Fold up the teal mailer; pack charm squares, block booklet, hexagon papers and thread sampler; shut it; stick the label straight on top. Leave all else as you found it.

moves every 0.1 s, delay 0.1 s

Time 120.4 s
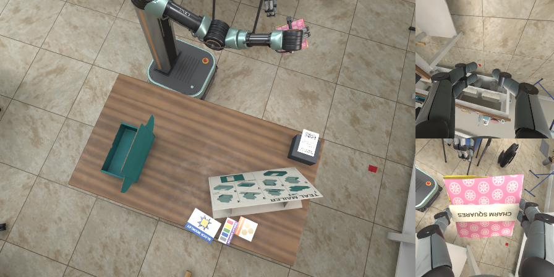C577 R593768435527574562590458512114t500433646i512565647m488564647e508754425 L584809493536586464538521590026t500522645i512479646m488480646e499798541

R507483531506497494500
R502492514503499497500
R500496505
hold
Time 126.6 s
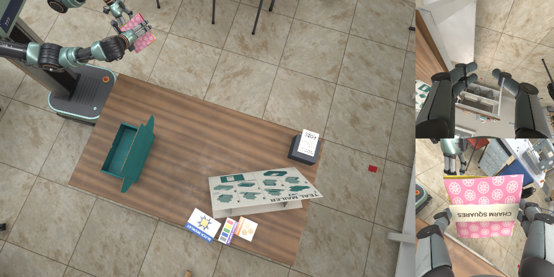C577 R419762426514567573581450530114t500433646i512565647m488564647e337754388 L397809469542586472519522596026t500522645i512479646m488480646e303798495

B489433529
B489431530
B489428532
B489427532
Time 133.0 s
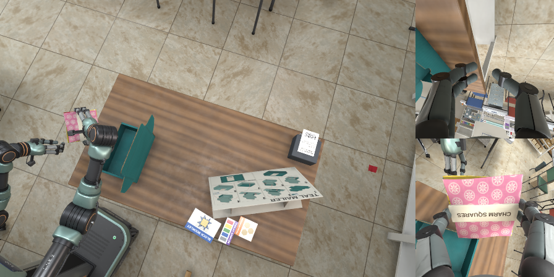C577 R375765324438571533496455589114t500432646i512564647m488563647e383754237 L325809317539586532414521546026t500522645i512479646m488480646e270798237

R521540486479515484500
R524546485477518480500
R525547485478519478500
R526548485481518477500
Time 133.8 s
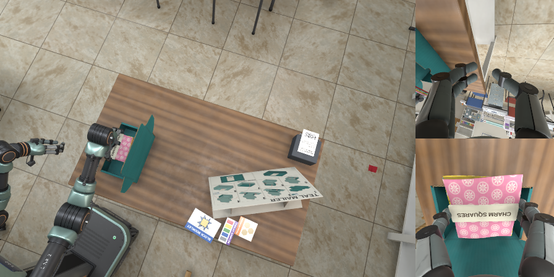C577 R397803312494600503529499596114t500432646i512564647m488563647e375759236 L325809317539586532414521546026t500522645i512479646m488480646e270798237

R507512494498502495500
R503504497
hold
hold
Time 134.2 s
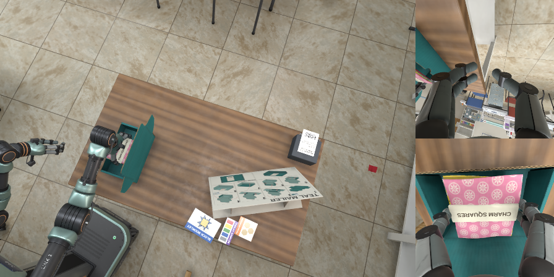C577 R400808311500600500532500595114t500432646i512564647m488563647e375760236 L326809317539586532414521546026t500522645i512479646m488480646e270798237

hold
hold
hold
R499498499
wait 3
R506509497
R512520496
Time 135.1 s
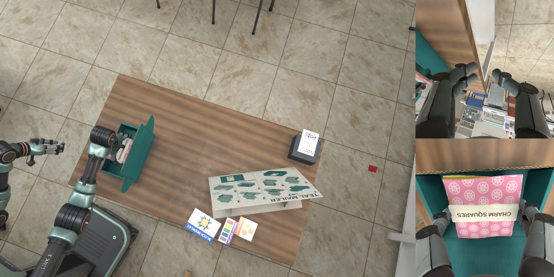C577 R400809311500600500532500595114t500432646i512564647m488563647e376760235 L325809317539586532414521546026t500522645i512479646m488480646e270798237

R510529496
R504531498
R499531498
R499528499t500509502i500493502m500494502
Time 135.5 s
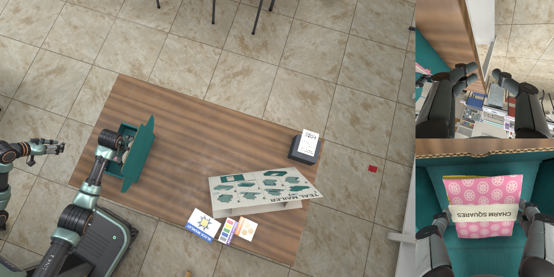C577 R404821310500600500532500595114t500432646i512564647m488563647e378761234 L326809317539586532414521546026t500522645i512479646m488480646e270798237

R499521499t500503501i500498501m500498501
R500510499t500499500i500501500m500501500
R500503498t500498500i500502500m500502500
R500500498t500497500i500503500m500503500
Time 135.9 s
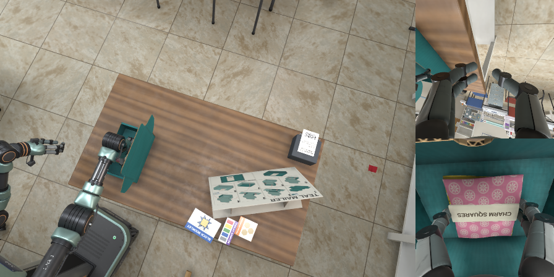C577 R403829310500600500532500595117t500431645i512566647m488565647e379760235 L326809317539586532414521546026t500522645i512479646m488480646e270798237

Rt500496500i500504500m500504500
Rt500494500i500506500m500508500
Rt500496500i500507499
Ri500506499
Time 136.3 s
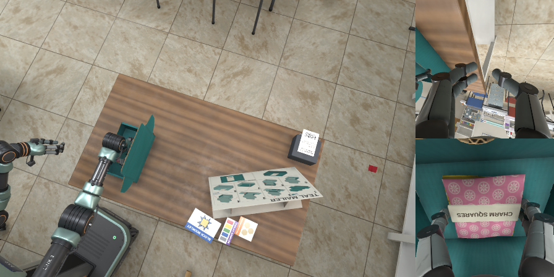C577 R403830310500600500532500595126t500425645i512572647m488572647e379761235 L325809317539586532414521546026t500522645i512479646m488480646e270798237

R500497498i500504499
R500483498t500501500i500501500m500500499
R500467499i500498500
R499457499
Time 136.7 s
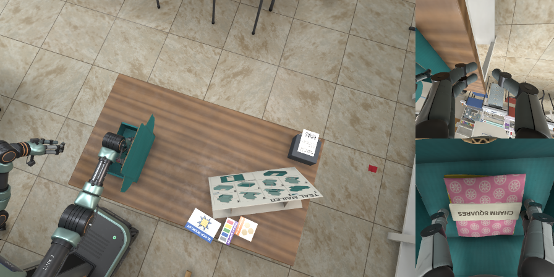C577 R404825310500600500532500595126t500425645i512576646m488574647e378762234 L326809317539586532414521546026t500522645i512479646m488480646e270798237

R499455499t500504500i500495500m500497500
R499454503t500512500i500488500m500488500
R500453509501501500500t500512500i500488500m500487500
R501449512503502500500t500510500i500488500m500488500
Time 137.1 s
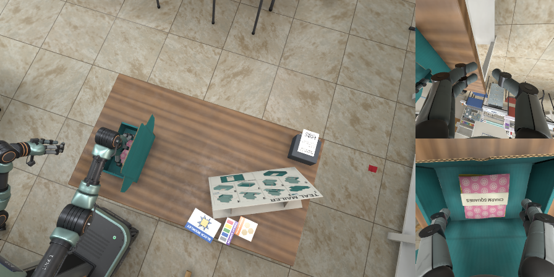C577 R404807311500600500532499595117t500432646i512567647m488567647e378757237 L325809317539586532414521546026t500522645i512479646m488480646e270798237

R503442513504502500500t500507500i500489500m500489500
R507439511504502499500t500506500i500488500m500488500
R511439508505502498500t500505500i500488500m500488500
R516439507507502497500t500506500i500488500m500488500
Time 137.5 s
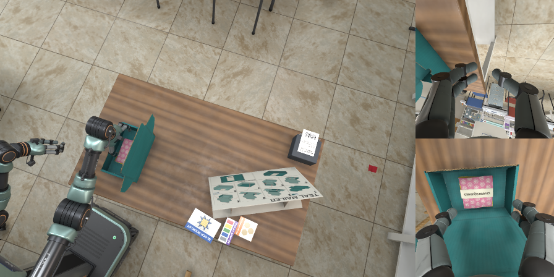C577 R406782317501600506535494594093t500442646i512553647m488553647e381746241 L325809317539586532414521546026t500522645i512479646m488480646e270798237

R521441506510502497500t500507500i500488500m500488500
R529446502512502496500t500508500i500488500m500488500
R537450497513502496500t500509500i500488500m500488500
R545459489512502495500t500509500i500488500m500488500
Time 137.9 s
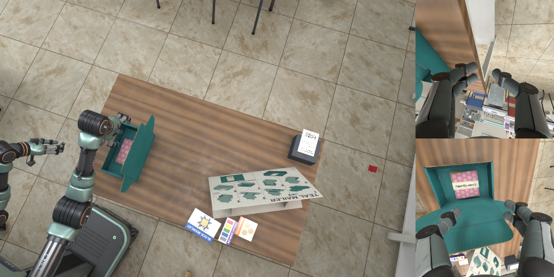C577 R416759320507598521537478590072t500450646i512539647m488539647e388738241 L325809317539586532414522546026t500522645i512479646m488480646e270798237

R549471482511501495500t500509500i500488500m500488500
R552485474509501495500t500509500i500495500m500495500
R552496468507501496500t500511500i500495500m500495500
R549508463505500496500t500512500
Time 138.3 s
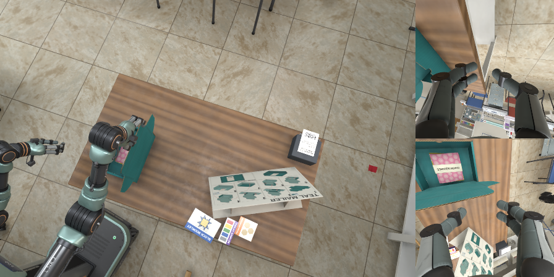C577 R438748312514593535536462585051t500460646i512528647m488528647e400743234 L326809317539586532414521546026t500522645i512479646m488480646e270798237

R546516460503499495500t500505500i500499500m500499500
R543523459501498494500t500503499i500496499m500496499
R541525461501497493500t500503500i500499500m500499500
R541529462502497492500t500505499i500497499m500498499
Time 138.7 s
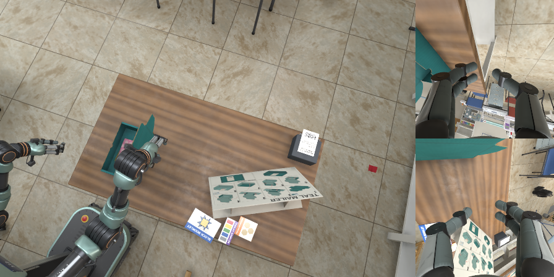C577 R457756295520590539531456584040t500468646i512526646m488526646e412755220 L326809317539586532414521546026t500522645i512479646m488480646e270798237

R540532462502496490500t500509498i500495499m500496499
R537535463502495489500t500502500i500501500m500501500
R534537465501494489500
R533541467501494488500t500498501
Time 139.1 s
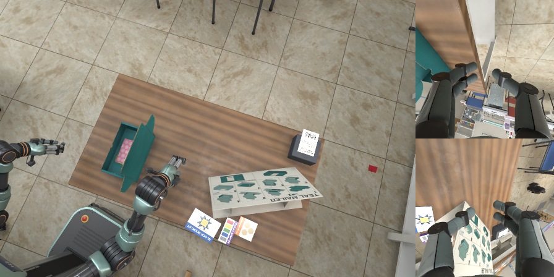C577 R474770280530585543519450585032t500474645i512523646m488524646e419767198 L326809317539586532414521546026t500522645i512479646m488480646e270798237

R532543469500494487500
R530544473500494486500
R528543479500495486500
R525540484500496486500
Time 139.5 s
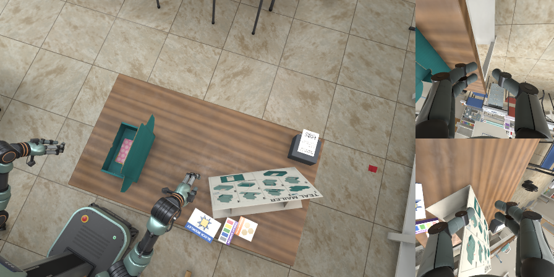C577 R488789267542578546501448586035t500473645i512526646m488526646e420774179 L326809317539586532414521546026t500522645i512479646m488480646e270798237

R521534489499497487500
R513523494499498491500
R505508498500500495500
hold
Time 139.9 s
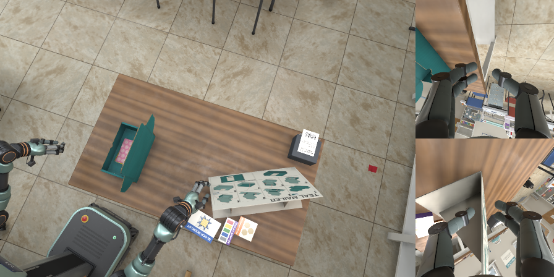C577 R497801263551571547490450586035t500473645i512526646m488526646e418776174 L326809317539586532414521546026t500522645i512479646m488480646e270798237

R498498500
hold
hold
hold
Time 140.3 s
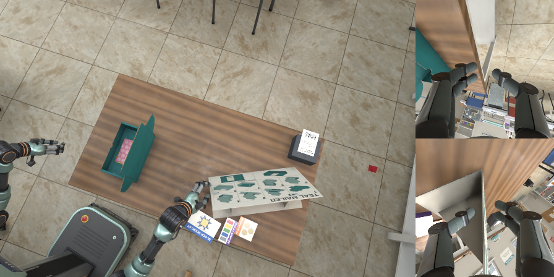C577 R497801264553571547490450586035t500473645i512526646m488526646e418777174 L326809317539586532414521546026t500522645i512479646m488480646e270798237

hold
hold
R498498500
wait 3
R505507504500499500500t500505500i500496500m500496500
R511516508
R513519510t500505500i500496500m500496500
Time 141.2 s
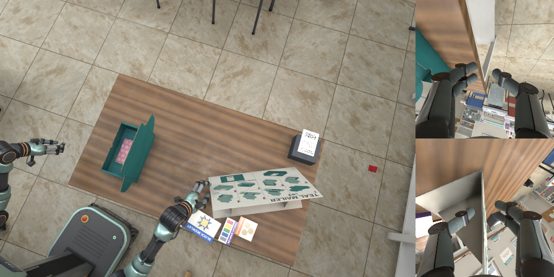C577 R498804265552571548490450586032t500475645i512524646m488524646e418776178 L326809317539586532414521546026t500522645i512479646m488480646e270798237

R512517509t500505500i500496500m500496500
R508512507t500505500i500496500m500496500
R505507504t500505500i500496500m500496500
R502503502t500505500i500496500m500496500
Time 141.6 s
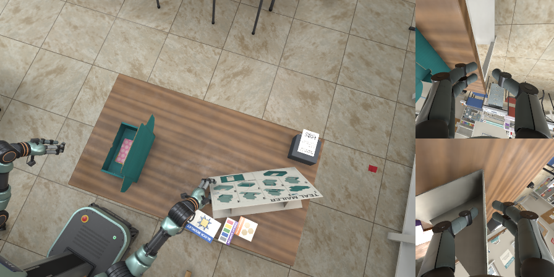C577 R503811269552571548490450586021t500481645i512520646m488520646e417775184 L326809317539586532414521546026t500522645i512479646m488480646e270798237

Rt500505500i500496500m500496500
Rt500505500i500496500m500496500
Rt500505500i500496500m500496500
Rt500505500i500496500m500496500
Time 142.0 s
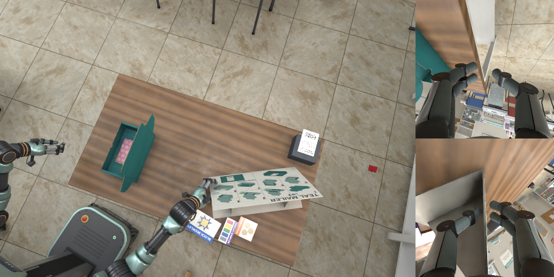C577 R504811269552571548490450586011t500487645i512515646m488515646e417775184 L326809317539586532414521546026t500522645i512479646m488480646e270798237

Rt500505500i500496500m500496500
Rt500505500i500496500m500496500
Rt500505500i500496500m500496500
Rt500499500i500495500m500496500
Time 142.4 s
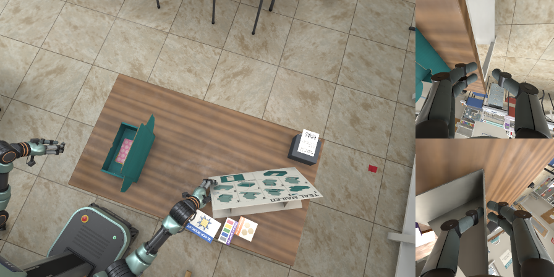C577 R504812269552571548490450586001t500492646i512511647m488511646e417775184 L326809317539586532414521546026t500522645i512479646m488480646e270798237

Rt500499500i500500501m500498500
Rt500506497i500496498m500497498
Rt500514494i500494497m500494497
Rt500517492i500489495m500491496
hold
R499497500i500489495m500490496
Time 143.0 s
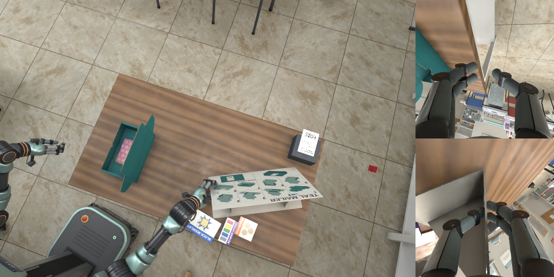C577 R504812269552571547490450586000t500494645i512509646m488509646e417775184 L326809317539586532414521546026t500522645i512479646m488480646e270798237

R499496500
R498496503500501500500
R497496509500503500500
R495497516500504500500
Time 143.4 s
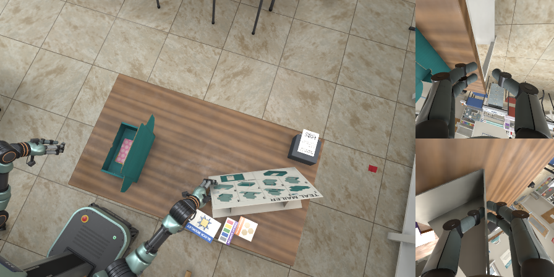C577 R504811271553571546491450586000t500494645i512509646m488509646e417775186 L326809317539586532414521546026t500522645i512479646m488480646e270798237

R494497520500505500500
R494498521500506500500
R495498523500507499500
R496498525500507499500
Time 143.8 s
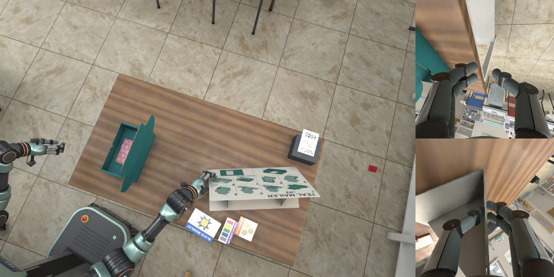C577 R502811280557571542499450587000t500494645i512509646m488509646e414773197 L326809317539586532414521546026t500522645i512479646m488480646e270798237

R496497525500507500500
R496497523500507500500
R497498520500506500500
R498498518500505500500
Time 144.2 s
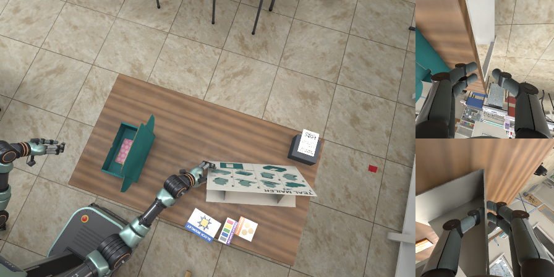C577 R502811290560571536507450586000t500494645i512509646m488509646e412766210 L326809317539586532414521546026t500522645i512479646m488480646e270798237

R498498515500504500500
R497499511501503500500
R497498507501502499500
R498498503
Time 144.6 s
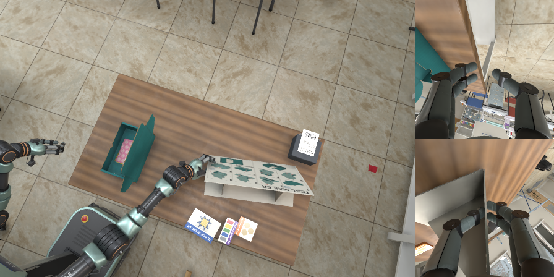C577 R501811295562571533511450586000t500494645i512509646m488509646e412759217 L326809317539586532414521546026t500522645i512479646m488480646e270798237

R499498500500501500500
hold
R499497498500500500500
hold
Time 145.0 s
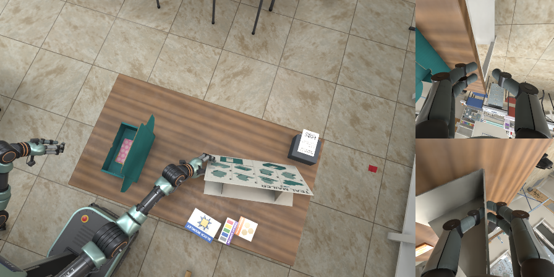C577 R501811296563571533512450586000t500494645i512509646m488509646e412758218 L326809317539586532414521546026t500522645i512479646m488480646e270798237

hold
Rt500507497i500495498m500495498
Rt500501500i500499500m500499500
Rt500498500i500502500m500502500
Rt500497500i500503500m500503500
R498498499t500497499i500504499m500504499
Rt500490499i500508500m500508500
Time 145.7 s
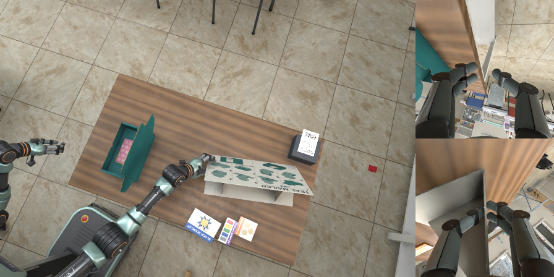C577 R502811296563571533512450586003t500491646i512511646m488511646e412758218 L326809317539586532414521546026t500522645i512479646m488480646e270798237

Rt500483500i500514500m500515500
Ri500511501m500511501
hold
Ri500503500
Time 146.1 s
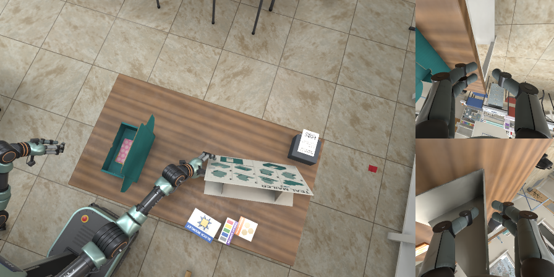C577 R502811296563571533512450586030t500476645i512523647m488524646e412758218 L326809317539586532414521546026t500522645i512479646m488480646e270798237

hold
hold
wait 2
R496495496
R490487493
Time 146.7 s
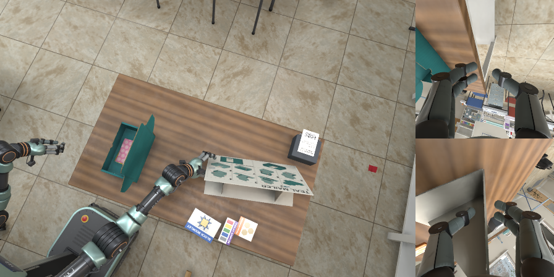C577 R501811296563571533512450586033t500474646i512525647m488524647e412759217 L326809317539586532414521546026t500522645i512479646m488480646e270798237

R484482490
R481479489
R479478488500500501500
R476479488500502505500
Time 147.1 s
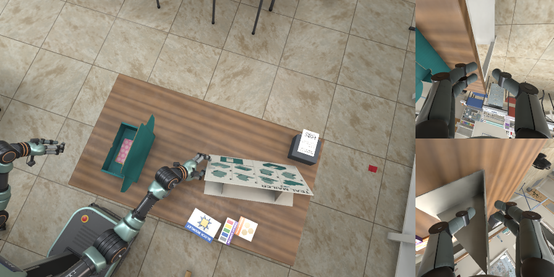C577 R494803291562571533512450586033t500474646i512525647m488524647e408770210 L326809317539586532414521546026t500522645i512479646m488480646e270798237

R475482483500503511500t500495500i500505500m500505500
R477489468499505518500t500489500i500511500m500512500
R484497452496505522500t500496500i500504500m500505500
R494505442493505523500t500491500i500509500m500510500
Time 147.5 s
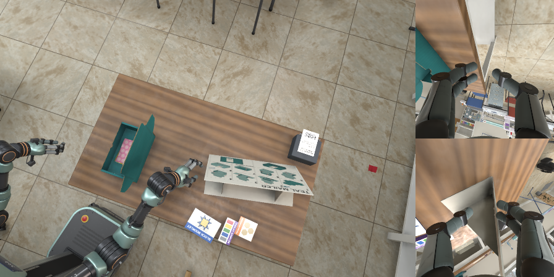C577 R484799279547584528528456585048t500467646i512532647m488532647e411773202 L326809317539586532414521546026t500522645i512479646m488480646e270798237

R504512439490504522500t500496500i500504500m500504500
R509516440489504521500t500488500i500512500m500512500
R511517439489505521500t500496500i500504500m500503500
R510517440490505520500t500490500i500510500m500510500
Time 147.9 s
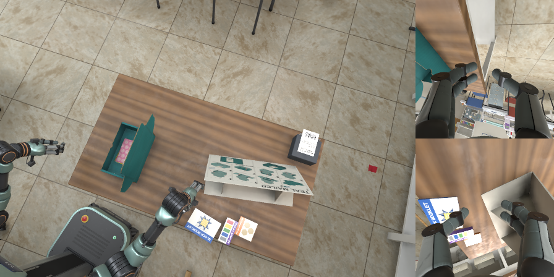C577 R486805253520597513543479588064t500459646i512540647m488540647e421769190 L326809317539586532414521546026t500522645i512479646m488480646e270798237

R510517441491504517500t500496500i500504500m500504500
R509519446493503513500t500488500i500512500m500512500
R509519457495501508500t500483500i500517500m500517500
R507515471496500503500t500482500i500521500m500521500
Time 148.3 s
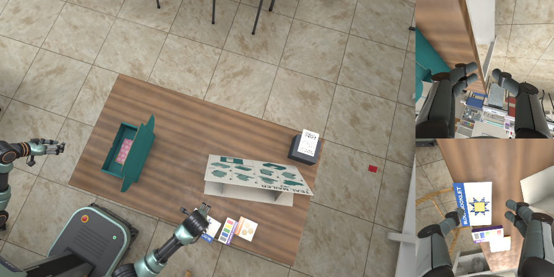C577 R490814231500600503549498587085t500448646i512551647m488550647e427764181 L326809317539586532414521546026t500522645i512479646m488480646e270798237

R504509485t500485499
R501502495499500499500t500490499
Rm500503499
Rt500498500
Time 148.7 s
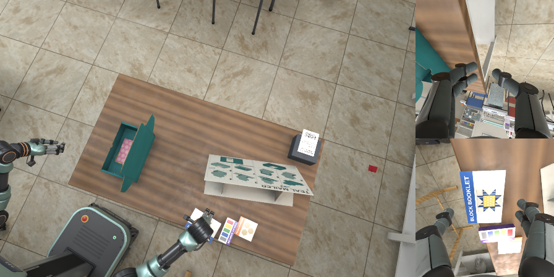C577 R492816227500600500549500587115t500433645i512565647m488566647e428764179 L326809317539586532414521546026t500522645i512479646m488480646e270798237

R499499500
hold
R499502500t500501500
R499515498500501500500
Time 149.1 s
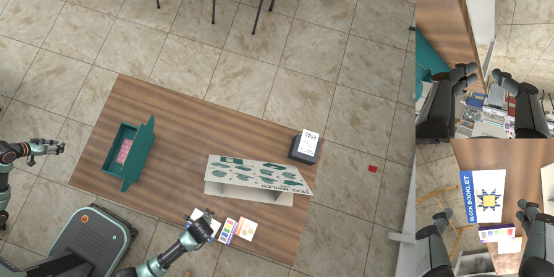C577 R492817227500600500549500587116t500432645i512566647m488566646e428764179 L326809317539586532414521546026t500522645i512479646m488480646e270798237

R499528497500502500500
R498529498
R499522499t500505500i500496499m500494500
R499513499t500512500i500489499m500488500
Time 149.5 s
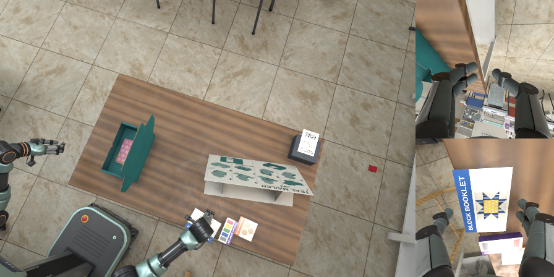C577 R492828226500600500551500586114t500434645i512565647m488565646e426766181 L326809317539586532414521546026t500522645i512479646m488480646e270798237

R499506499i500489500m500488500
Rt500501500i500499500m500499500
Rt500501501i500499501m500498501
Rt500502501i500498501
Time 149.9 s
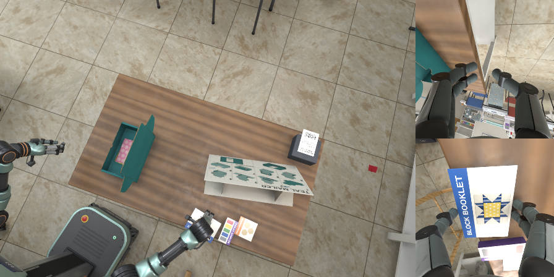C577 R492830226500600500551500586100t500441646i512558647m488558647e426766181 L326809317539586532414521546026t500522645i512479646m488480646e270798237

Rt500505501i500496501m500496501
Rt500505500i500495500m500495500
Rm500495500
Rm500495500
Rt500505500i500495500m500495500
R497499500500497500500m500494500
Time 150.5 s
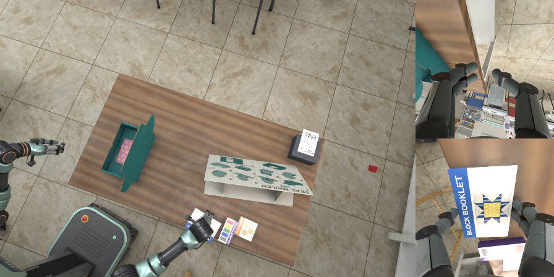C577 R492830226500600501551499586095t500443646i512556647m488556647e426766181 L326809317539586532414521546026t500522645i512479646m488480646e270798237

R494499500500486500500t500506501
R490499500499474500500
R489499500499468500500
R488499501500467500500
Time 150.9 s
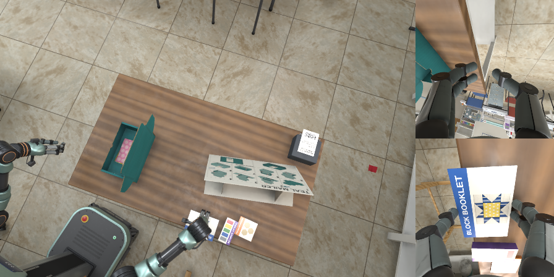C577 R489830226500600500522500598095t500443646i512555646m488555646e424768179 L326809317539586532414521546026t500522645i512479646m488480646e270798237

R488499500500466500500
R488499500500466500500
R489499500500466500500
R489499500500466500500
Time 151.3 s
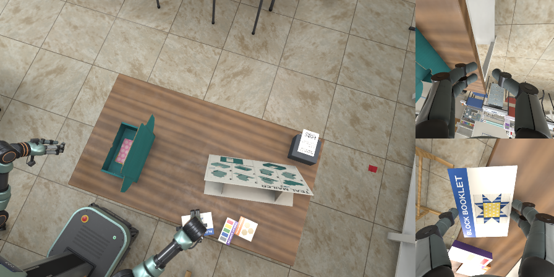C577 R485830227500600500473500596095t500443646i512555646m488555646e423771176 L326809317539586532414521546026t500522645i512479646m488480646e270798237

R489499500500466500500
R488499500500467500500
R489499500500468500500
R489499500500467500500
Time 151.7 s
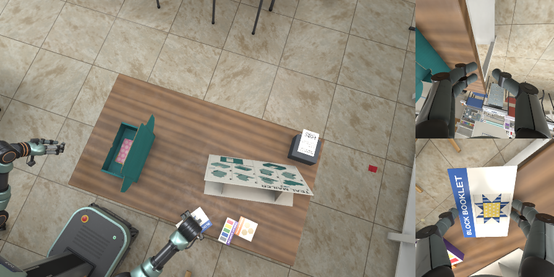C577 R480830227500600500431500572095t500443646i512555646m488555646e421773173 L326809317539586532414521546026t500522645i512479646m488480646e270798237

R489499501500466500500
R489499501500468500500t500505500i500497500m500497500
R492499500500478500500t500501500i500499500m500499500
R495500499500488500500t500499500i500501500m500501500
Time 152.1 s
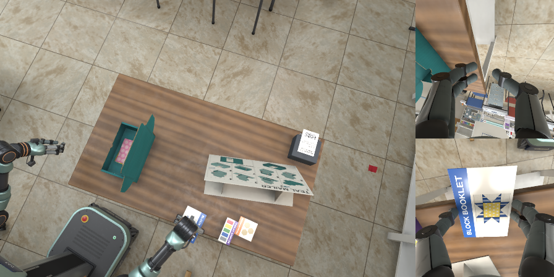C577 R477830227500600500407500537095t500442646i512555646m488555646e420775171 L326809317539586532414521546026t500522645i512479646m488480646e270798237

R497499499500495500500t500498500i500502500m500502500
R498499500t500497500i500504500m500504500
R499499500t500496500i500506500m500506500
Rt500495500i500507500m500506500
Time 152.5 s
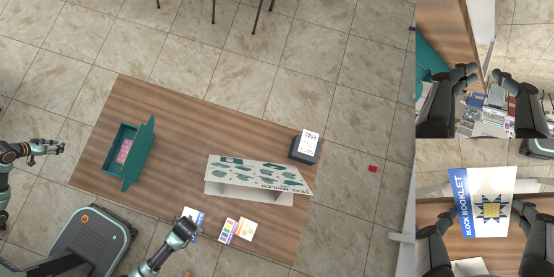C577 R476830227500600500406500533102t500439646i512558646m488558646e420775170 L326809317539586532414521546026t500522645i512479646m488480646e270798237

Rt500497500
hold
R498499497i500500501
R495499487i500499500
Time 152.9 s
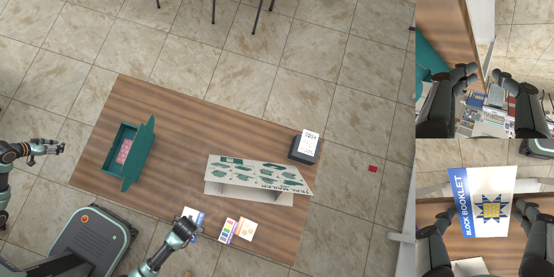C577 R476830227500600500406500533109t500436646i512563646m488562646e420775170 L326809317539586532414521546026t500522645i512479646m488480646e270798237

R492498478
R490498473i500498500
R490499475500501500500t500505500i500495500m500494500
R493502483t500512500i500489500m500489500
